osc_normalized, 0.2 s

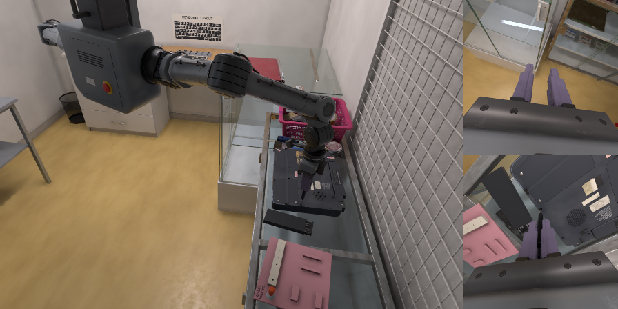R 91 -754 1082, -1 0 -100, 100 -3 -1, 9. L 477 259 1164, 43 -61 -67, -82 -57 0, 26. Base. Camera -663 -917 1758, 68 42 -60, 53 -84 2

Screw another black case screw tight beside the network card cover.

[0.000, 0.000, 0.000, 0.002, 0.000, -0.210, 0.99, 0.000, 0.000, 0.000, 0.000, 0.000, 0.000, 0.44, 0.000, 0.000, 0.000]
